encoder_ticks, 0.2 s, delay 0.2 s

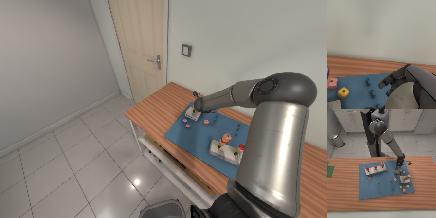R joints 138 31 2 102 73 55 -14, 530 -402 140, 44 -15 -89, -13 -99 10, 26, tips 13 13 104, 12 65 105, 5 37 62, -8 34 55. Torso joints 822. Base. Camera 130 -20 637, 68 -16 -72, -23 -97 0
3615,2406,2074,3205,2879,2678,1894,26,13,13,104,12,65,105,5,37,62,-8,34,55,822,0,0,2048

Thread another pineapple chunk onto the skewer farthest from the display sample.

3611,2482,2021,3121,2763,2463,1712,26,12,12,104,12,65,105,5,37,62,-8,34,55,822,0,0,2048
